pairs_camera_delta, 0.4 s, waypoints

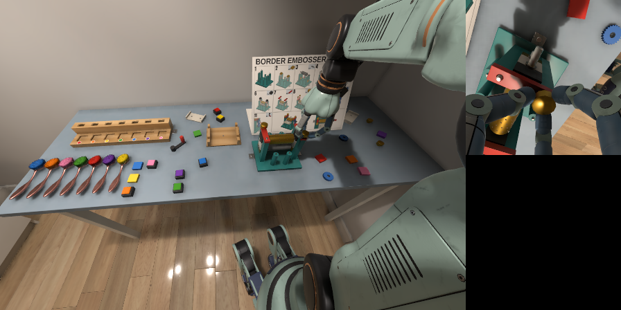R 235 -74 504, -2 62 78, 4 78 -62, 21, tips 0 -18 146, 17 9 146, -16 9 147. Base. Camera 507, 0 -60 -80

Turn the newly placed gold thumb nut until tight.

position x=+0 y=+0 z=+0 grip=+9 thumb thumb_x=+0 thumb_y=-4 thumb_z=+0 index index_x=+4 index_y=+2 index_z=+0 middle middle_x=-5 middle_y=+3 middle_z=+0 | base forward=+0 left=+0 turn_left=+0.0
